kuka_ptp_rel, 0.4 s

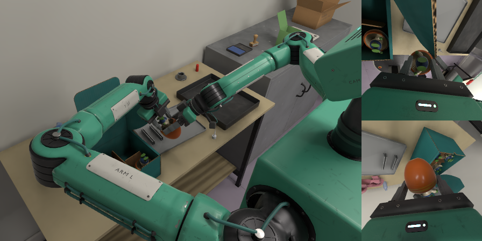R joints 91 39 -109 115 -133 33 -113, 587 -24 197, 45 59 -67, -61 75 25, 75. L joints 93 24 -101 90 -71 61 64, 603 -12 216, -8 -41 -91, 9 -91 40, 47. Torso joints 695. Base. Camera 31 467 906, 52 -52 -68, -68 -74 4

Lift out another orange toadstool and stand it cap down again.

R: GRIP(72.6)
L: PTP_REL {A1 -0.19, A2 -0.09, A3 -0.11, A4 0.07, A5 -0.13, A6 -0.18, A7 0.14}
L: GRIP(39.3)
